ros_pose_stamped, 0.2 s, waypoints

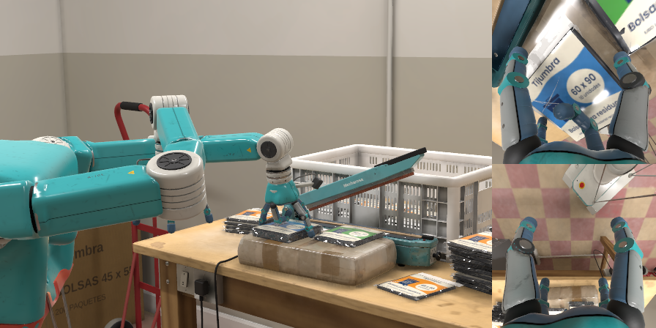R 352 38 188, 0 0 -100, 0 100 0, 126, tips 0 -73 123, 72 0 123, 0 72 123, -72 0 123. L 609 348 79, 12 11 -99, 71 -71 1, 126, tips 0 75 121, 83 0 118, 0 -79 120, 17 0 79. Camera 432 -1568 569, 4 98 -17, 100 -5 -2
right_pose: {position: {x: 0.3518, y: 0.0378, z: 0.1882}, orientation: {x: 0.001, y: -1.000, z: 0.000, w: 0.001}}
right_gripper: {position: 0.1261}
right_thumb: {thumb_x: 0.0000, thumb_y: -0.0725, thumb_z: 0.1232}
right_index: {index_x: 0.0724, index_y: 0.0000, index_z: 0.1233}
right_middle: {middle_x: 0.0000, middle_y: 0.0724, middle_z: 0.1233}
right_ring: {ring_x: -0.0724, ring_y: 0.0000, ring_z: 0.1233}
left_pose: {position: {x: 0.6086, y: 0.3477, z: 0.0786}, orientation: {x: -0.920, y: -0.382, z: -0.079, w: 0.028}}
left_gripper: {position: 0.1261}
left_thumb: {thumb_x: 0.0000, thumb_y: 0.0752, thumb_z: 0.1210}
left_index: {index_x: 0.0825, index_y: 0.0000, index_z: 0.1182}
left_middle: {middle_x: 0.0000, middle_y: -0.0785, middle_z: 0.1203}
left_ring: {ring_x: 0.0171, ring_y: 0.0000, ring_z: 0.0793}

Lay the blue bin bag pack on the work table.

right_pose: {position: {x: 0.3517, y: 0.0379, z: 0.1883}, orientation: {x: 0.001, y: -1.000, z: 0.000, w: 0.001}}
left_pose: {position: {x: 0.6086, y: 0.3480, z: 0.0779}, orientation: {x: -0.920, y: -0.382, z: -0.078, w: 0.031}}
left_gripper: {position: 0.0961}
left_thumb: {thumb_x: 0.0000, thumb_y: 0.0471, thumb_z: 0.1264}
left_index: {index_x: 0.0828, index_y: 0.0000, index_z: 0.1181}
left_middle: {middle_x: 0.0000, middle_y: -0.0569, middle_z: 0.1272}
left_ring: {ring_x: 0.0171, ring_y: 0.0000, ring_z: 0.0798}
